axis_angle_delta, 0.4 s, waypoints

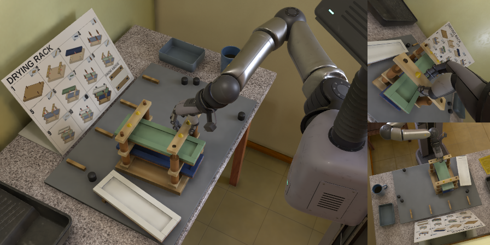R 415 -125 211, 0 2 -100, 99 -11 0, 22, tips 13 22 104, 20 56 105, 6 56 105, -8 35 47. Base. Camera 208 558 1055, 19 -63 -75, -95 -31 1

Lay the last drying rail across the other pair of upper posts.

position: 0.1 0.0 -0.3; rotation: 0.51 0.21 0.83 0.1; gripper: 0.7; thumb: 0.3 2.4 -0.8; index: -0.1 -1.1 -0.3; middle: -0.1 -1.2 -0.5; ring: 0.0 0.0 0.0
base: 0.0 0.0 0.0
